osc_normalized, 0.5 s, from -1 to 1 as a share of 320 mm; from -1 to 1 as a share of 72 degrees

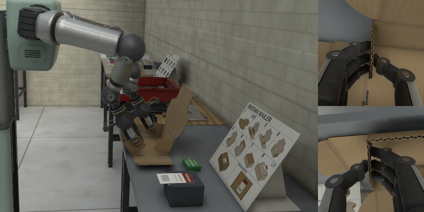R 457 -113 865, 49 1 -87, 0 100 1, 0, tips 0 -9 144, 23 6 146, 0 6 146, -23 5 146. L 568 117 849, 51 0 -86, 1 -100 0, 0, tips 0 7 144, 23 -8 147, 0 -7 146, -23 -7 146. Base. Camera 252 -1653 1415, 18 95 -24, 98 -17 5

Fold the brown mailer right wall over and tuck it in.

[0.034, 0.008, -0.015, -0.004, 0.147, 0.000, 1.00, 0.000, 0.000, 0.000, 0.000, 0.000, 0.000, 0.000, 0.000, 0.000, 0.000, 0.000, 0.000, 0.000, 0.000, 0.000, 0.000, 0.000, 0.000, 1.00, 0.000, 0.000, 0.000, 0.000, 0.000, 0.000, 0.000, 0.000, 0.000, 0.000, 0.000, 0.000, 0.000, 0.000, 0.000]
